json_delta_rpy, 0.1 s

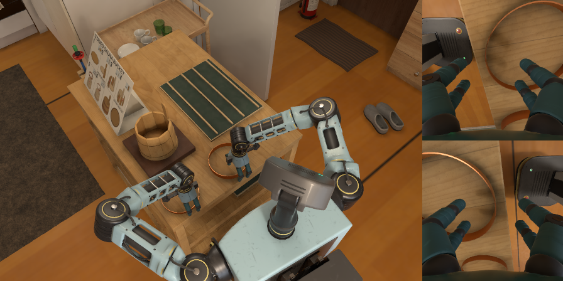R 449 -120 54, 1 1 -100, -100 2 -1, 73, tips 19 -45 131, 19 44 131, -19 44 131, -19 -43 131. L 418 124 55, 0 -1 -100, 100 -2 0, 73, tips 18 45 131, 19 -44 131, -19 -43 131, -19 44 131. Base. Camera -168 277 1328, 52 -24 -82, -48 -88 -5

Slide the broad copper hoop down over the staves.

{"right": {"position": {"x": 10.2, "y": -13.5, "z": 7.1}, "rotation": {"roll": 1.1, "pitch": 0.0, "yaw": 0.0}, "grip": 0.72}, "left": {"position": {"x": 14.0, "y": -17.3, "z": 6.8}, "rotation": {"roll": -1.1, "pitch": -0.4, "yaw": 0.0}, "grip": 0.71}}
